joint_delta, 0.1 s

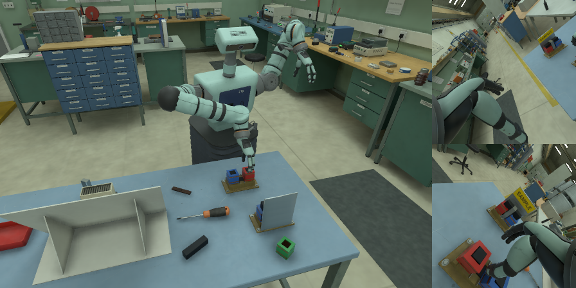R joints 113 66 -101 127 -141 88 -105, 475 -168 118, -4 -4 -100, 98 -20 -3, 57, tips 13 5 104, 18 75 105, 3 75 105. L joints 30 144 22 121 153 -78 71, 347 210 381, 0 0 -100, -100 0 0, 81, tips 13 10 103, 18 -89 104, 3 -90 105. Torso joints 220. Base. Camera 1159 -682 778, -74 40 -55, 48 87 -1

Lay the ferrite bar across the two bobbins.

R498546478453514447390501t500500500i500500500m500501500 L498501501499499501499500 B500500500
